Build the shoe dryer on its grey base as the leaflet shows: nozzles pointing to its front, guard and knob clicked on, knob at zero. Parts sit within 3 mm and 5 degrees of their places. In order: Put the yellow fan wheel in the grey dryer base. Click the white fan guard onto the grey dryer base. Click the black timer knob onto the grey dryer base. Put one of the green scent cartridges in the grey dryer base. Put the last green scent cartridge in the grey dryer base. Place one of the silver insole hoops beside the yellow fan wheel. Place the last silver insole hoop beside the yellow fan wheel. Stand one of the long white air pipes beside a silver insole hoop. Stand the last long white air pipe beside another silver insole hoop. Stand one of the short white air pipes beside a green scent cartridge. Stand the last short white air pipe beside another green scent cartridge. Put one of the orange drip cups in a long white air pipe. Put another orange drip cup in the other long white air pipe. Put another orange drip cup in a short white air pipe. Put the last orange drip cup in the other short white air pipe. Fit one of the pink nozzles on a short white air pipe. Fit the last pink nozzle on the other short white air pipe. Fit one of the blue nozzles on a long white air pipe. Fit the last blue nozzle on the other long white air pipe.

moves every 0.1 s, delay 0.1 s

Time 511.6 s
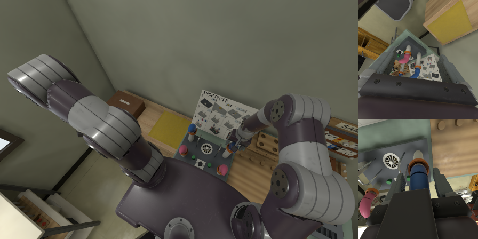C557 R578690326500600500589500454065e572568299 L429661331544590506486500599094e436551307

R501487499
R502474498
R505463495
R509457493
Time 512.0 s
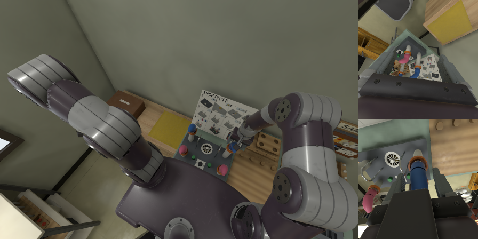C557 R578682326500600500589500454065e571564296 L429661331544590506486500599094e436551307

R515458489
R521465485499499500500
R528475481
R533484478
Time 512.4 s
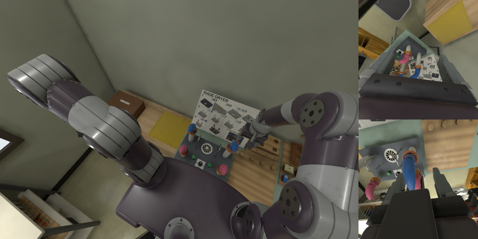C557 R586666321500600500589500455065e573552285 L429661331544590506486500599094e436551307

R538489475
R539492473
R532495477
R523497483
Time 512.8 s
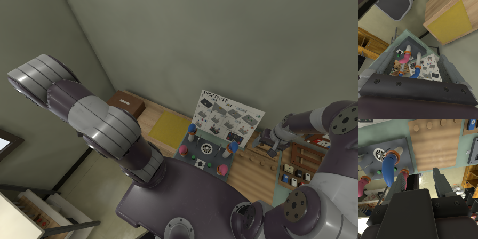C557 R601661311499600500589501455065e579548277 L429661331544590506486500599094e435551307

R513499491
hold
hold
R500500499500501500500
